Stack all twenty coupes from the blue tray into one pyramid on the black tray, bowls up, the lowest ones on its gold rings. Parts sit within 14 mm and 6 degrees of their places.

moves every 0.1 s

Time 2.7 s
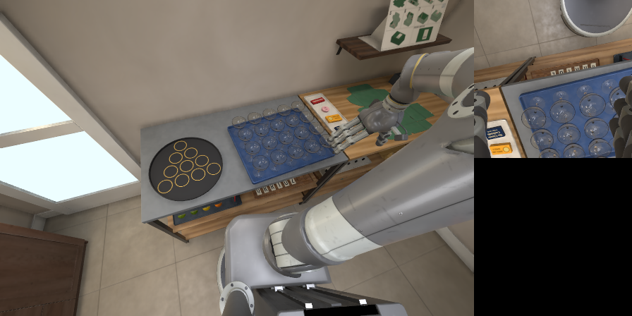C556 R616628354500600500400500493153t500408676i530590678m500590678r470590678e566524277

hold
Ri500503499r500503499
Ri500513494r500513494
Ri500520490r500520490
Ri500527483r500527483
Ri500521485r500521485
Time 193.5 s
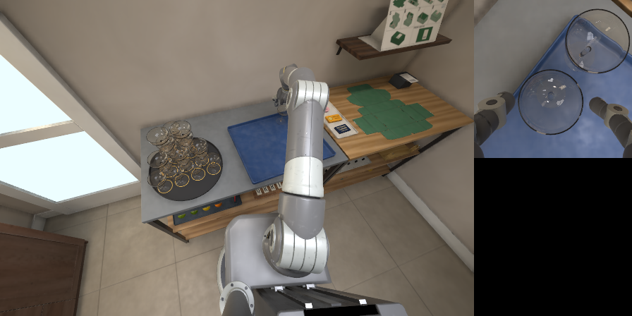C556 R575683466519594528583500445094t500440676i530623659m500557678r470623659e551580355

R500517500i500501499m500488500r500501499
R500507499t500503500m500488500
R500503499t500497500i500503497m500499500r500503497
Rt500501500i500498502m500496500r500498501
Rt500502500i500494505m500497500r500494505
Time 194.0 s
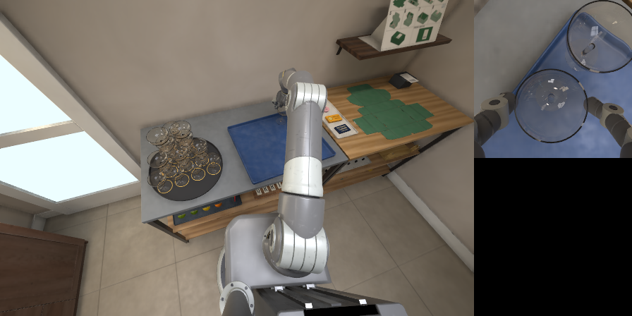C556 R575686466519594529583500445086t500442676i530621661m500551678r470619662e551583356

R499500500t500506500i500494505m500493500r500495504
Ri500494505r500497502
Ri500495504m500493499r500498502
Rt500506499
Ri500498502r500501499
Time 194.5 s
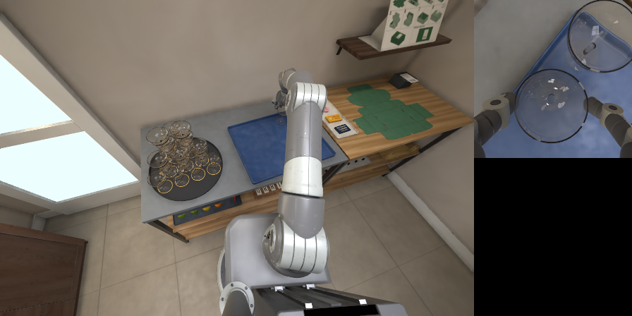C556 R575686466519594529583500445084t500444676i530613667m500550678r470611668e551583356

R500499500
R500495500t500505500m500492500r500498502
R498489499i500498501r500496502
R494480497i500497502r500498501
R488472495i500497502r500501499
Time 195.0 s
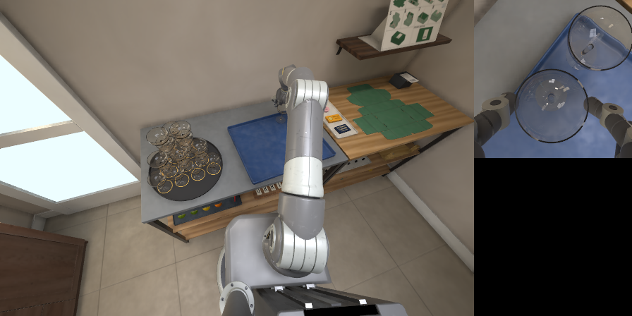C556 R573682465519594529583500445084t500444676i530609669m500551678r470605672e550579354

R478467491500498500500i500497502m500492499
R468465487500496500500
R462468484499494500500
R458473482499493500500
R456477482499492500500e487472481
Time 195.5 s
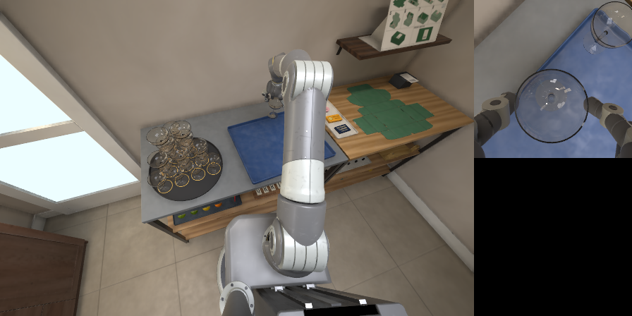C556 R554664457516594531588500453084t500444676i530607671m500551678r470606672e542562346

R454479482500491500500e488474481
R455480481500491500500e488477482
R454481481499490500500
R455481481499489500500
R454482481499489500500
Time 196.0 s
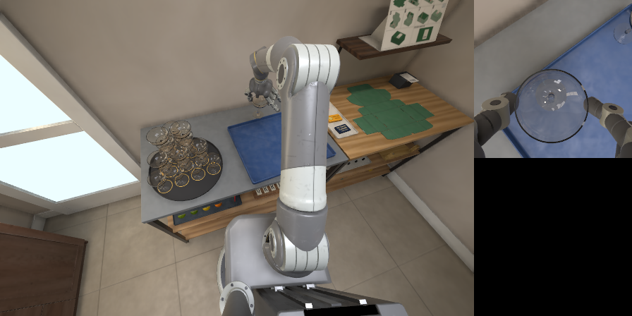C556 R531654448511594533595500469084t500444676i530607671m500551678r470606672e535549335

R454482481499489500500
R454482481500488500500
R454482481500488501500
R455482481499488501500
R454483481499487500500
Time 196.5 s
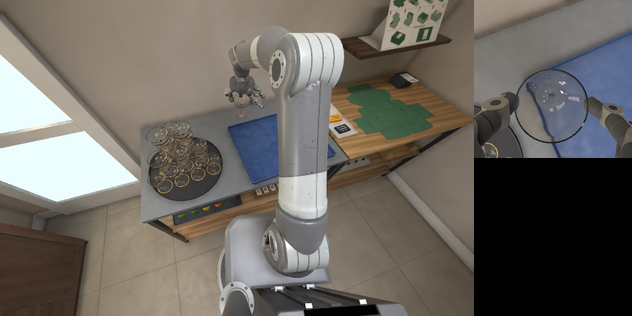C556 R506644437503594534600500491084t500444676i530607671m500551678r470606672e530541326

R454483481500487500500
R453483480500487500500e496492489
R455483480500488500500
R455483482499488501500
R454483481499488501500
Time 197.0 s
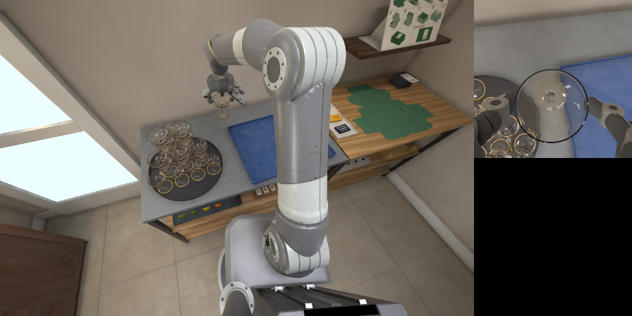C556 R480635426495594534599500515084t500444676i530607671m500551678r470606672e526537319

R454483481500489500500
R454484480500489500500
R453484479500489501500
R454485480500490501500
R454486479500490500500
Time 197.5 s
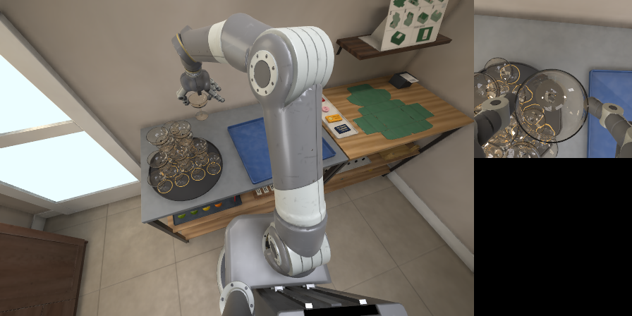C556 R455626415488594532594500535084t500444676i530607671m500551678r470606672e520535315

R454488477499491500500
R455490476499492500500
R456493474500492500500
R459497470500494501500
R464502468500496501500e491499494
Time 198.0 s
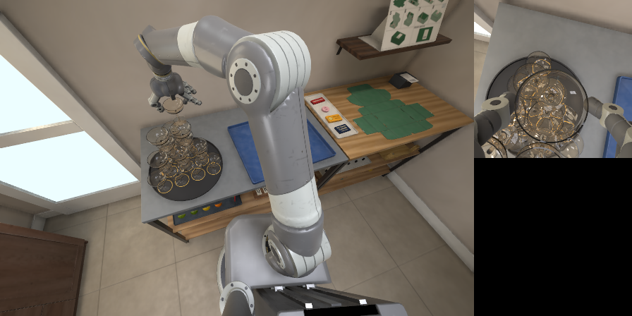C556 R429622398483594529587500549084t500444676i530607671m500551678r470606672e512536313

R474506471
R484510477500499500500
R491509484
R496507490
R499503496
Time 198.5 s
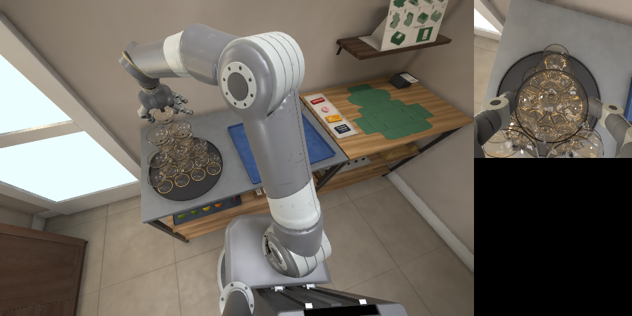C556 R422627389483594530586500551084t500444676i530607671m500551678r470606672e509535310

hold
hold
hold
R501507497
R502514495
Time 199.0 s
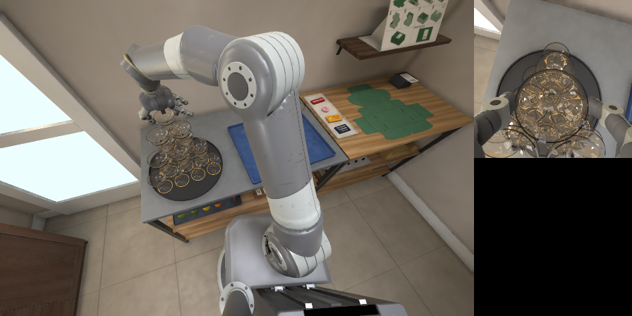C556 R422629388483594529586500551084t500444676i530607671m500551678r470606672e509535310

R502512496
R501506498t500504500m500494499r500504497
R501502499501500501500t500501500m500498500r500502499
R501501499502500501500t500499500m500501500r500501500
Rt500498500m500502500
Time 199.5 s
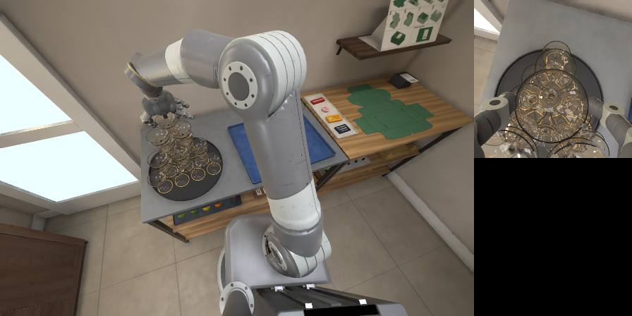C556 R422632387482593531586500551086t500443676i530607671m500552678r470606672e509535310

R500500500t500497500m500503500
Rt500495500m500504500r500499501
R500499500t500495500i500509494m500506500r500509494
R499495501t500497500i500512492m500505500r500512491
R498490502t500499500i500510492r500509494
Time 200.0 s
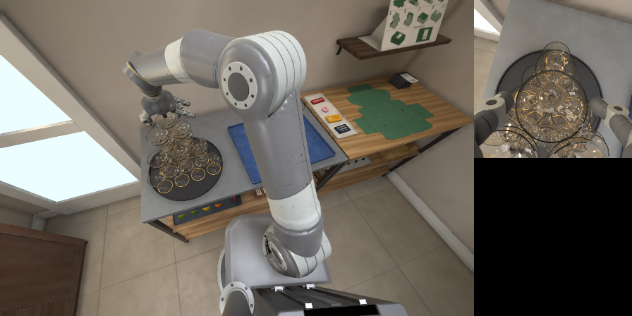C556 R422631387482593531586500551096t500438676i530614666m500558678r470612667e509535309

R498482503i500506495r500505496
R501476503t500499500i500505495m500503500r500505496
R513475507i500505496r500508493
R526480512i500506495m500502500r500508493
R539487518500501500500t500499500i500504497
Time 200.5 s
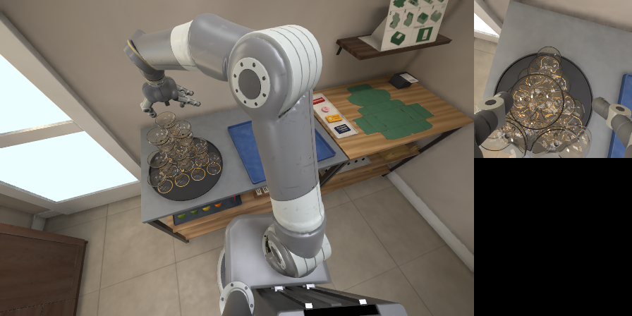C556 R429619392482593531586500551100t500438676i530618663m500561678r470623659e513533307

R546493522i500505496
R549499523500502500500i500505496
R549504524501503501500i500505496
R549509524501504501500i500504497
R549511523501504500500e518499503
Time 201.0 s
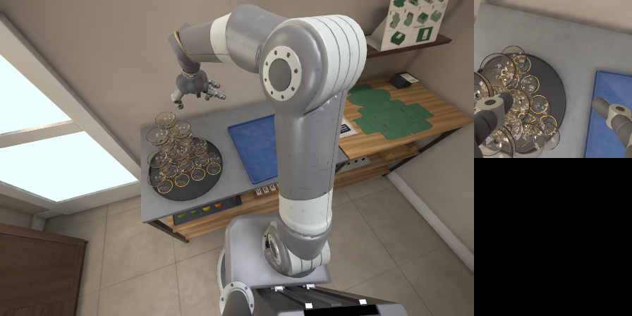C556 R453620404482593533588500547100t500437676i530623658m500561678r470624657e524529306

R548512522501504500500
R548513522501505500500
R548514522501505500500
R547515522501505500500
R547516522502505501500
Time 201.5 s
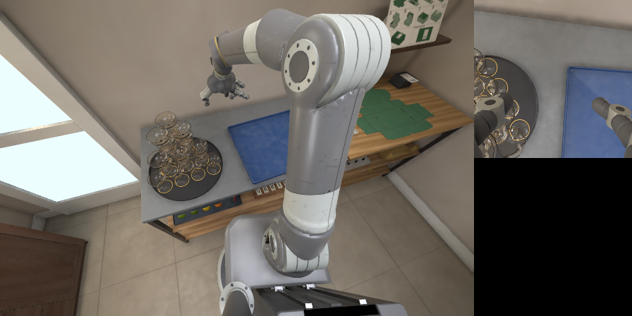C556 R479628417485592536592500539100t500437676i530625657m500561678r470624657e532530309

R547516522502505501500
R547515522502505500500
R547515522502506500500
R547515522502506500500
R547515522502505500500
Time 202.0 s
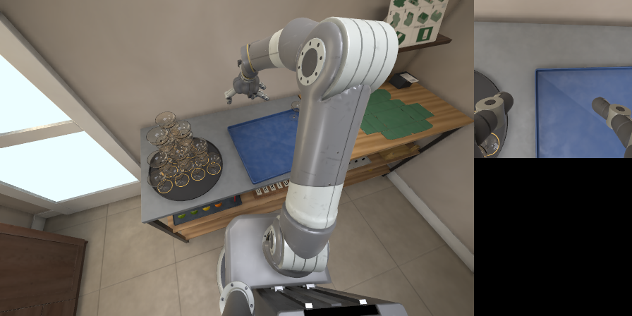C556 R508637430488591541596500529100t500437676i530625657m500561678r470624657e539533315

R548516522502505500500e519510515
R547516522502506501500
R547516522502506501500
R546515522502506500500
R547516522502505500500
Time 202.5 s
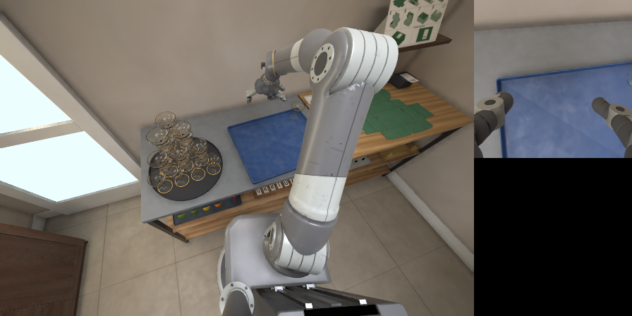C556 R531645442491589544598500520100t500437676i530625657m500561678r470624657e548539324

R548516522502505500500
R548516522502505500500
R546516522502505500500
R546516521502505500500
R547517521502505500500
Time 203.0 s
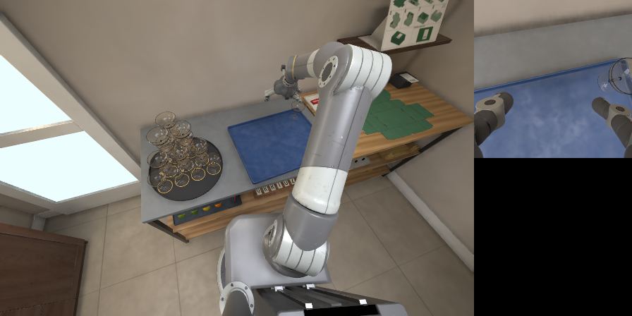C556 R559655455495588547600500510100t500437676i530625657m500561678r470624657e558550333

R547517522502504500500e523525516
R547517522502504500500e523528516
R546518521502504500500e521530515
R545519521502504499500e520533516
R544520521e519536516
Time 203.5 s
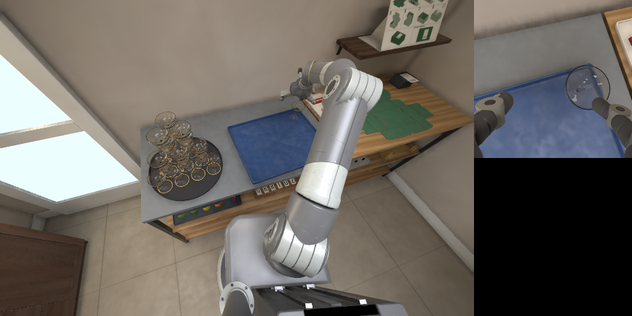C556 R582664467498587549600500503100t500437676i530625657m500561678r470624657e570566342

R541522520501502500500
R533521516
R524517512
R515511507
R509507504
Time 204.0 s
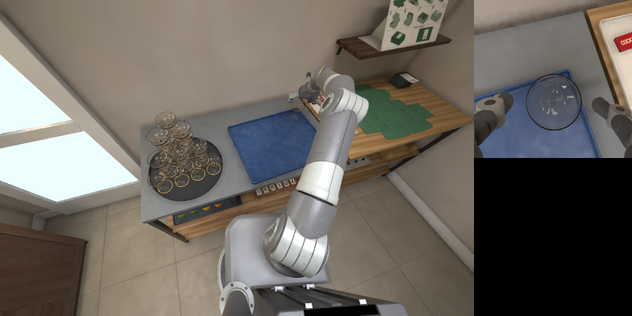C556 R599675475499587549600501502100t500437676i530625657m500561678r470624657e576584349

R504503502
hold
R500500500
hold
R500503500t500501500m500499500
R500515500t500504500i500497502m500494500r500497502
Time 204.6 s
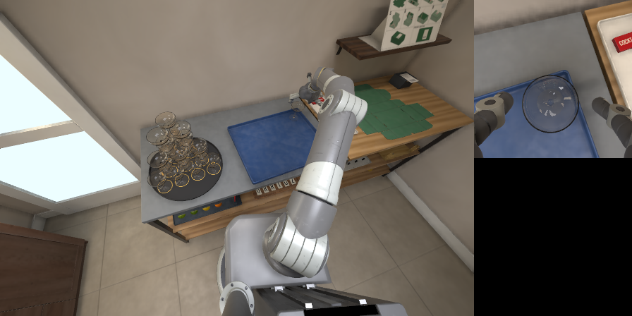C556 R600675475499587550600500502100t500437676i530625657m500561678r470624657e577586349

R499526500t500503500i500501500m500497500r500500499
R499526501t500511500i500501499m500490500r500501499
R500518500m500488500
R500507500t500508500m500488500
Rt500496500i500499501m500499500r500499501
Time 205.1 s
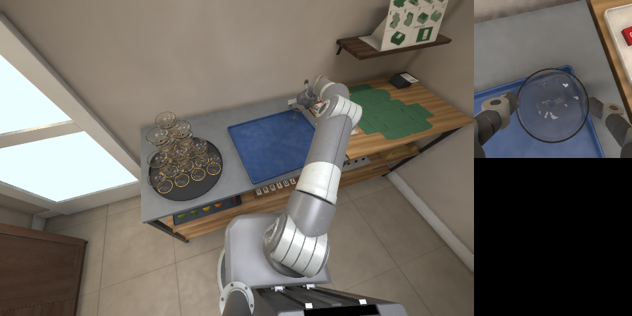C556 R599686475499587550600500502083t500445676i530625657m500551678r470625657e577592351

R500502500t500499500i500495504m500495500r500494505
Ri500493506r500493506
Rt500506500i500492506m500492500r500492506
Ri500492506r500492506
Rt500507500i500492506m500493499r500492506
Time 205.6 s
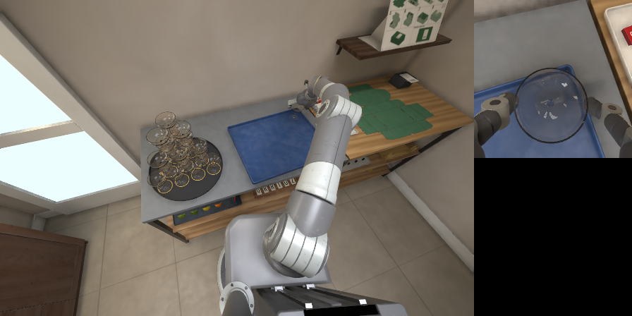C556 R599686475499587550600500502083t500443676i530616664m500550678r470616664e577592351

Ri500492505r500492505
Ri500492505r500492505
R500499500i500492505r500492505
R499496499
R498491498t500505500i500494503r500494503
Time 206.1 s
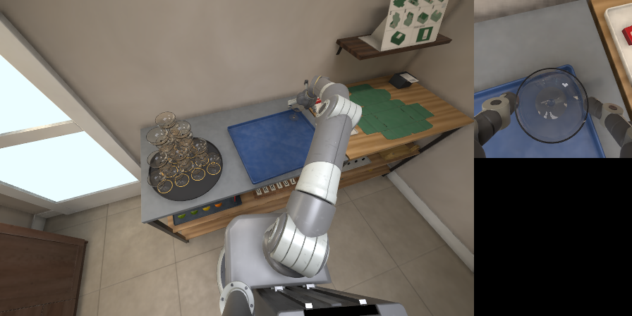C556 R599686475499587550600500502083t500444676i530604672m500550678r470604672e577591351

R495481496
R490473494
R482465490
R474462485500498500500
R468463482500497500500
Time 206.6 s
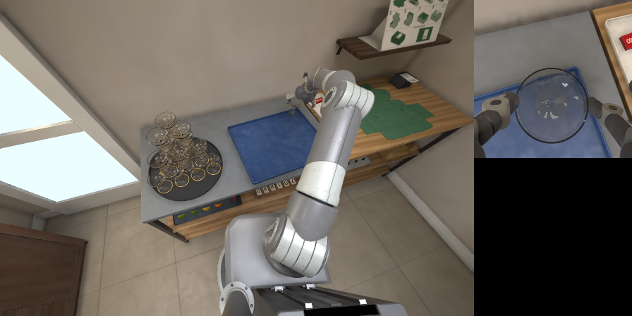C556 R591671471499586550600500503083t500444676i530600673m500550678r470600673e574575345

R464466480499496500500
R461470479499496500500
R459472478499496500500e488466479
R459474477500495500500e489469478
R460475477500494500500
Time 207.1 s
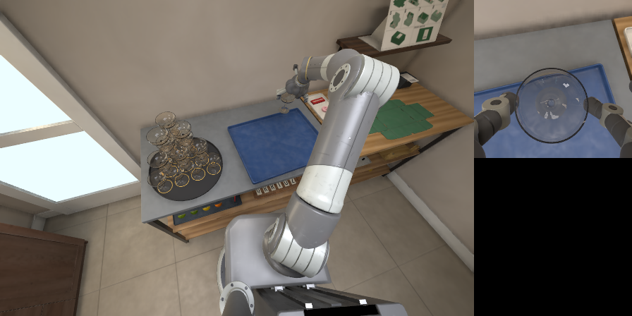C556 R571654459496586550600499510083t500444676i530600673m500550678r470600673e567554334

R458476477499494501500
R458476477499494501500
R458477476499494500500
R458477476499494500500
R457477477499493500500
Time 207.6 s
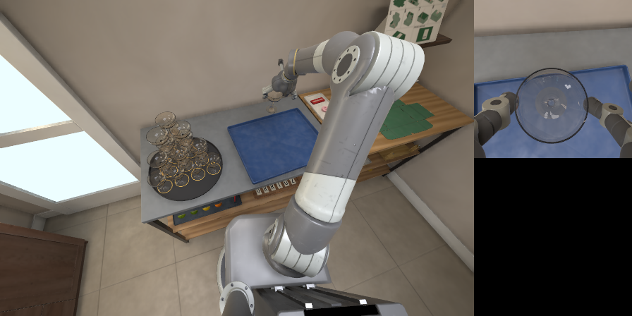C556 R548641445490586550598499521083t500444676i530600673m500550678r470600673e558540322

R458477477499493500500
R458477477499493501500
R458477476500493501500
R458478476500493500500
R458478477499493500500
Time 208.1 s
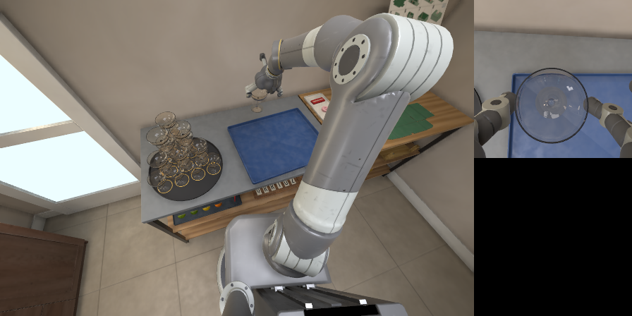C556 R525629432484586548594499533083t500444676i530600673m500550678r470600673e550530309

R457478477499493500500e491489481
R458478477500493500500
R459477477500493501500
R458477476499493501500
R458478476499493500500
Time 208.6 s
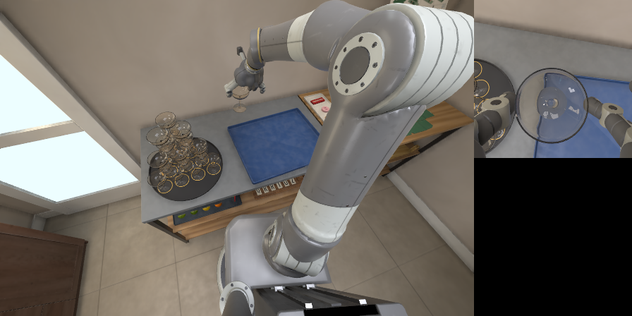C556 R504618420478586545590500544083t500444676i530600673m500550678r470600673e544525298

R458479476499493500500
R458478476500493500500
R458478477500493500500
R457479476500494500500
R457480476500494501500
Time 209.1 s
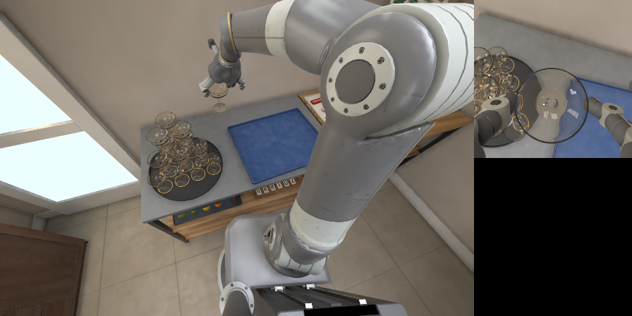C556 R478606405473587542583499556083t500444676i530600673m500550678r470600673e538522289

R457480475499494501500
R457481475499495500500
R457484475500495500500
R456487474500495500500
R456490473500496500500
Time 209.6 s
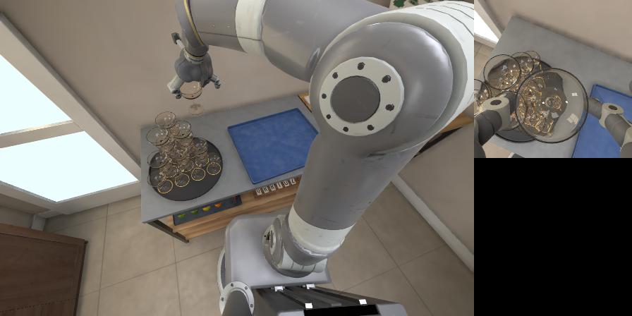C556 R454596391469587539577500564083t500444676i530600673m500550678r470600673e534521285

R456494473500496501500
R457499474
R460503476500498501500
R468508480
R477512486
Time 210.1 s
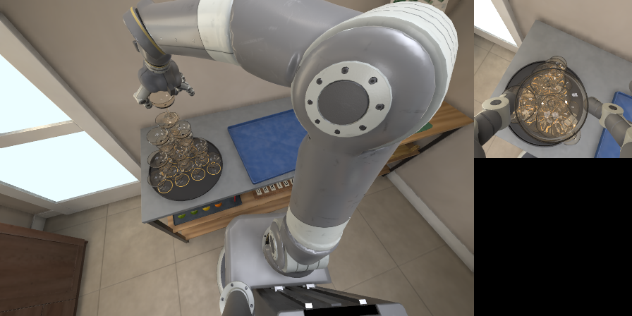C556 R434596378466586537574500567083t500444676i530600673m500550678r470600673e529522287

R486510491
R493507495
R498503498
hold
hold
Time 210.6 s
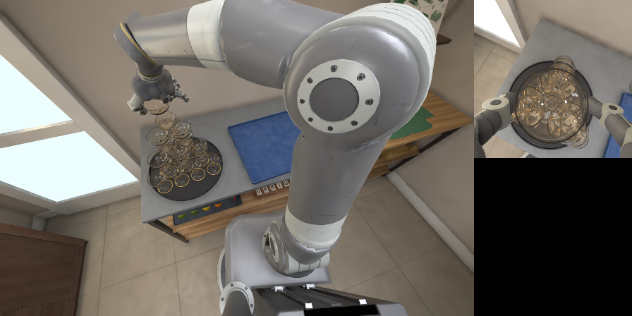C556 R428600375466586537574500567083t500444676i530600673m500550678r470600673e528523288

R500499500
R500500500
R500507500
R501513500e501502507
R500511500
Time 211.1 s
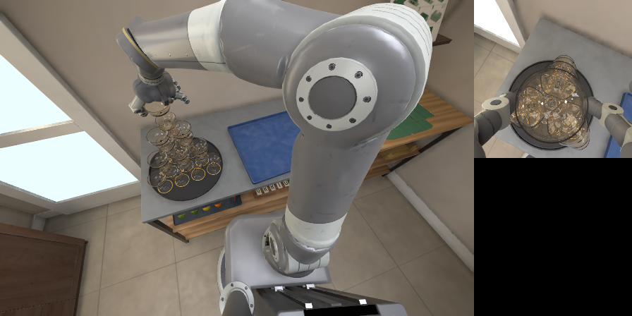C556 R428603375466586537574500567083t500444676i530600673m500550678r470600673e528523290

R500507500t500504500m500494500
R500502499499500499500t500501500m500498500
Rt500499500m500501500
R500500501499500499500t500498500m500502500
Rt500496500m500503500
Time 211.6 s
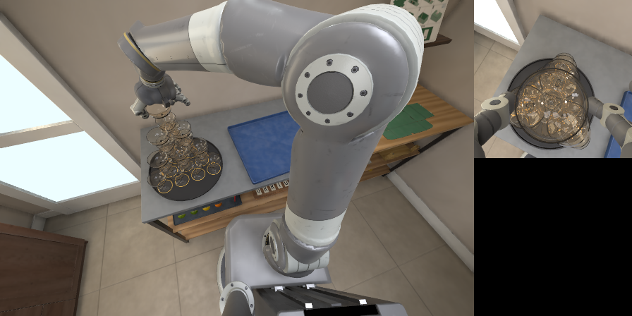C556 R428605375467587536574500567086t500443676i530600673m500552678r470600673e528524292

Rt500495500m500504500
R500499499t500495500i500512494m500507500r500512493
R500495499t500498500i500518489r500515491
R500490499i500518488r500515490
R500482500i500513490r500512492
